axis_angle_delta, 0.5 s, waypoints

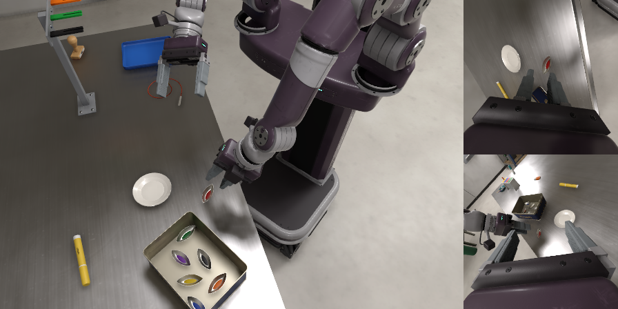R 422 -143 223, 74 46 -50, 35 -89 -29, 94. L 487 22 88, 25 -46 -85, -31 80 -52, 30. Camera 796 321 782, -45 -37 -81, -63 78 -1

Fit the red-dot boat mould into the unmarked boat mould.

right position: 0.0 0.1 0.0; rotation: -0.41 -0.87 -0.26 0.1
left position: -1.8 0.6 8.2; rotation: -0.46 -0.88 0.12 12.0; gripper: 8.0
